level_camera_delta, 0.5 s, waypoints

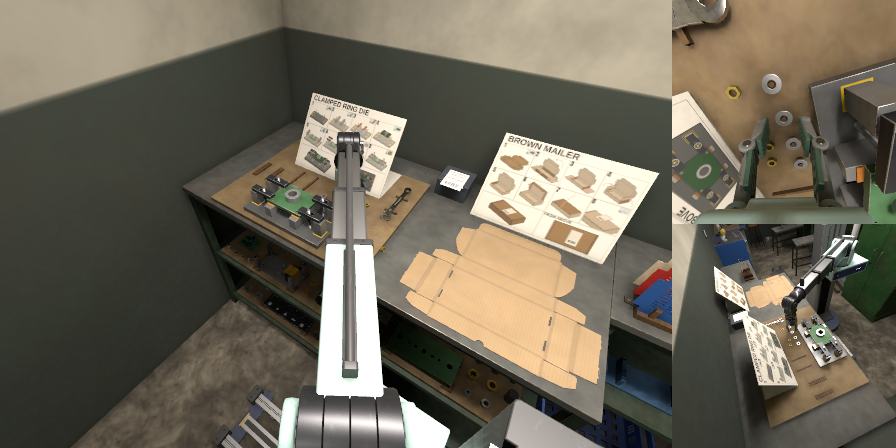R 39 734 886, 0 100 0, -76 0 -64, 38. Base. Camera 792, 0 70 72, 100 0 0

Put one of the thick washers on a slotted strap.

R499522501 B500500500
